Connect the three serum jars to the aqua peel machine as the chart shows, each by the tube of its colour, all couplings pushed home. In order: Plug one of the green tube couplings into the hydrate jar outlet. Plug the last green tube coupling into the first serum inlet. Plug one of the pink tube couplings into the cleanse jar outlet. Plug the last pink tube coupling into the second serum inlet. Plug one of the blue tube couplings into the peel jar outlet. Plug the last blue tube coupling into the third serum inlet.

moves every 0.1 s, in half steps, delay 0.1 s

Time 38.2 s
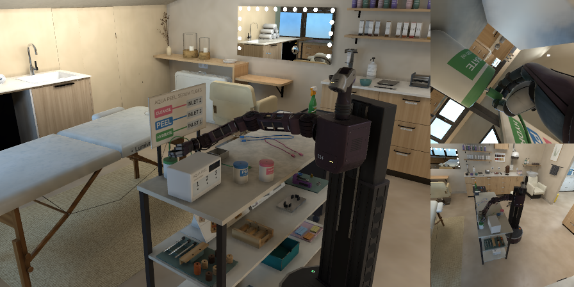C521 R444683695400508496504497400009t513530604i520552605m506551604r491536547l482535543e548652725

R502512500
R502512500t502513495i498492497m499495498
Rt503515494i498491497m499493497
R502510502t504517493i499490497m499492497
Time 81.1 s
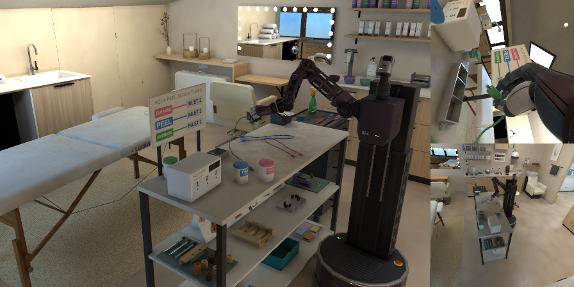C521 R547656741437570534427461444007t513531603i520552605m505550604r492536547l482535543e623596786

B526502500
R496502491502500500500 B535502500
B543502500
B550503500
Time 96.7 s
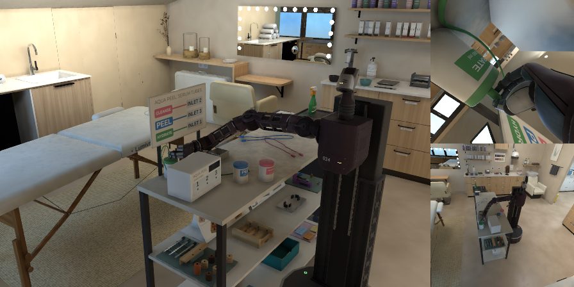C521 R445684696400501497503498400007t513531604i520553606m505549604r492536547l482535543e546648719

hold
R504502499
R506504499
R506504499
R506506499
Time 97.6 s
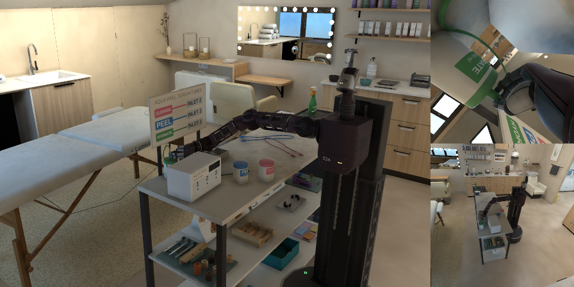C521 R446684696400501497503498400007t512531604i520553606m505549604r492536547l482535543e546648719

R502502500t502506498i499495499m500497499
R502500498t501502500i500498500m500499500
Rt500499500i500501500m500501500
Rt500497500i500503500m500503500
Rt500495500i500505499m500506500
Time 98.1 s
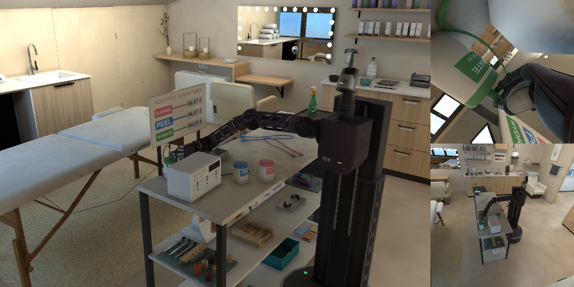C521 R446684696400502497503498400009t512530604i521554606m505551604r492536547l482535543e546647719

Rt500492500i500505499m500508500r500500501l500500501
Ri499504499m501508501r500498505l501498505
Rt501495501m501506501r500499504l500499503
Ri499500500m501503501l501498503
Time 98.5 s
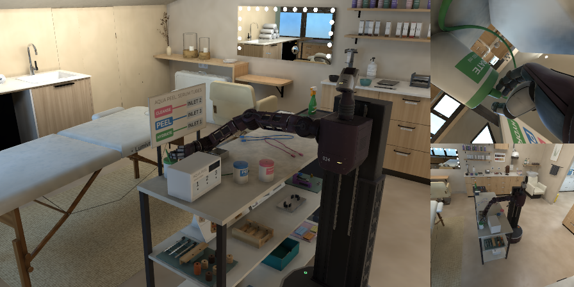C521 R446685696400502497503498400023t512523604i520560605m505559605r492535550l482534546e546647720

Ri500498500m500498500r500499503l500499502
Rl501499502
Rm500497500r500499503
Rl500500501
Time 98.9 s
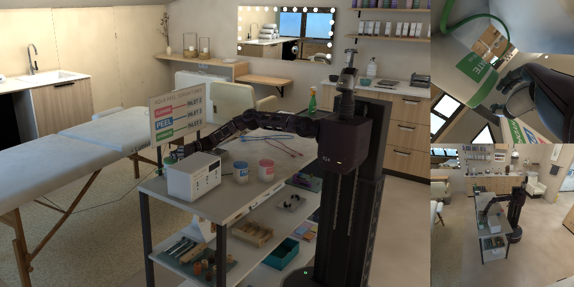C521 R446684696400502497503498400024t513521605i520558605m505558605r492533554l482532548e546647720

Rl500500501
Rr500500501
Rl500500501
hold
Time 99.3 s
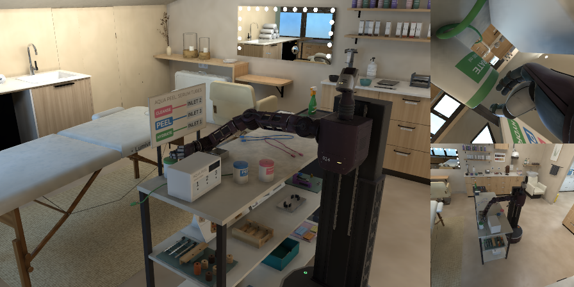C521 R446684696400502497503498400024t513521605i520558605m505558605r492533555l482532549e546647720

hold
hold
hold
hold
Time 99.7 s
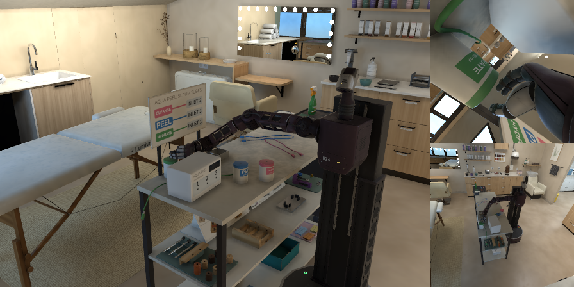C521 R446684696400502497503498400024t513521605i520558605m505558605r492533555l482532550e546647720

hold
hold
hold
hold
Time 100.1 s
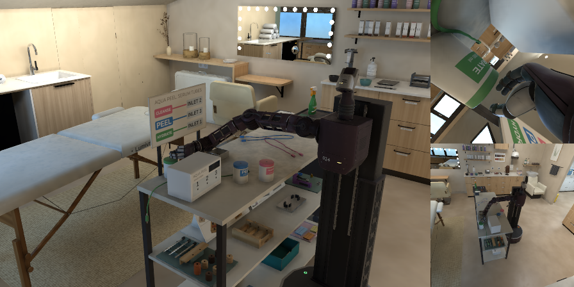C521 R446684696400502497503498400024t513521605i520558605m505558605r492533555l482532550e546647720

hold
hold
hold
hold
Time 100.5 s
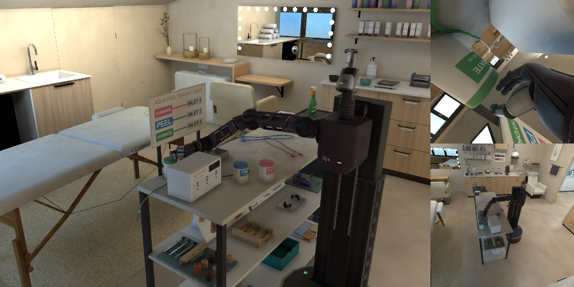C521 R446684696400502497503498400024t513521605i520558605m505558605r492533555l482532550e546647720

hold
hold
hold
hold
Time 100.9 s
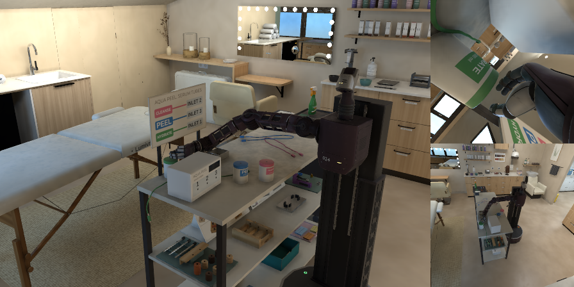C521 R446684696400502497503498400024t513521605i520558605m505558605r492533555l482532550e546647720

hold
hold
hold
hold
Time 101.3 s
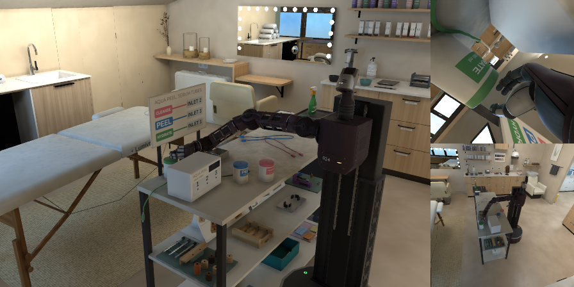C521 R446684696400502497503498400024t513521605i520558605m505558605r492533555l482532550e546647720

hold
hold
hold
hold
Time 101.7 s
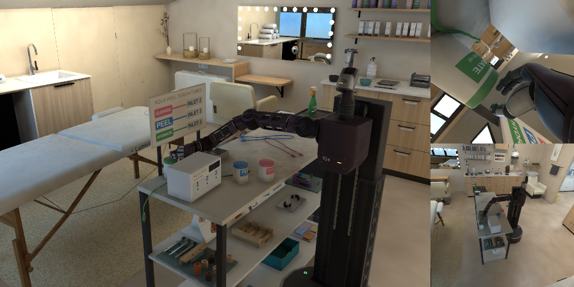C521 R446684696400502497503498400024t513521605i520558605m505558605r492533555l482532550e546647720

hold
hold
hold
hold
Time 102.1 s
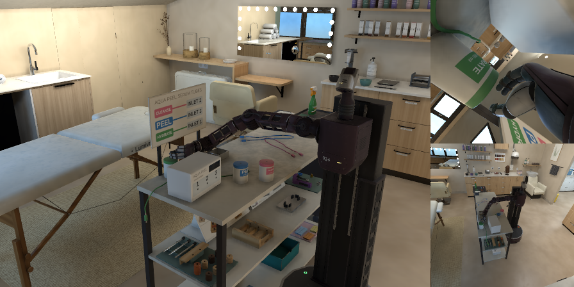C521 R446684696400502497503498400024t513521605i520558605m505558605r492533555l482532550e546647720

hold
hold
hold
hold
